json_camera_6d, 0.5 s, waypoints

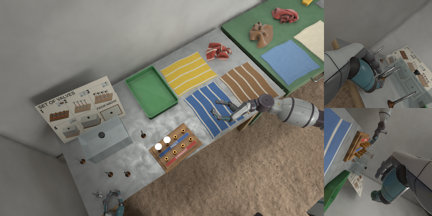R 303 -5 1187, -89 -38 24, -44 82 -35, 41, tips 21 27 153, 30 88 155, 6 89 154. L -257 468 1156, -5 -86 52, 100 -7 -3, 17, tips 22 -38 153, 30 -76 154, 6 -77 154. Base. Camera 1268, -6 -42 -91
{"right": {"position": [0.303, -0.005, 1.187], "rotation": [0.067, 0.424, 0.903, -0.444, 0.823, -0.353], "gripper": 0.041, "thumb": [0.021, 0.027, 0.153], "index": [0.030, 0.088, 0.155], "middle": [0.006, 0.089, 0.154]}, "left": {"position": [-0.257, 0.468, 1.156], "rotation": [-0.067, -0.512, -0.856, 0.997, -0.073, -0.034], "gripper": 0.017, "thumb": [0.022, -0.038, 0.153], "index": [0.030, -0.076, 0.154], "middle": [0.006, -0.077, 0.154]}, "base": [0.000, 0.000, 0.000]}

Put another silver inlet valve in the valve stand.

{"right": {"position": [0.303, -0.005, 1.187], "rotation": [0.067, 0.424, 0.903, -0.444, 0.823, -0.353], "gripper": 0.041, "thumb": [0.021, 0.027, 0.153], "index": [0.030, 0.088, 0.155], "middle": [0.006, 0.089, 0.154]}, "left": {"position": [-0.257, 0.468, 1.156], "rotation": [-0.067, -0.512, -0.856, 0.997, -0.073, -0.034], "gripper": 0.004, "thumb": [0.022, -0.046, 0.153], "index": [0.030, -0.069, 0.154], "middle": [0.006, -0.069, 0.154]}, "base": [0.000, 0.000, 0.000]}
